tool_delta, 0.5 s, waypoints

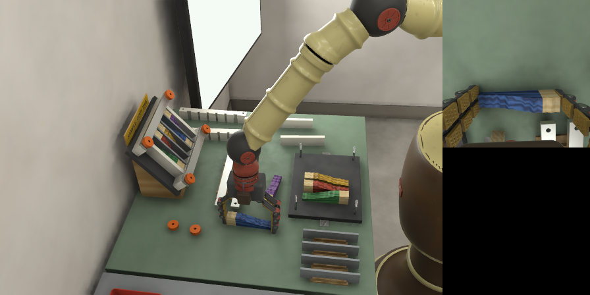R -8 1016 857, 0 100 0, -97 0 23, 123. Base. Camera 1022, -6 65 76, 100 8 0

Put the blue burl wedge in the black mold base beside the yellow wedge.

R484486439500500559490
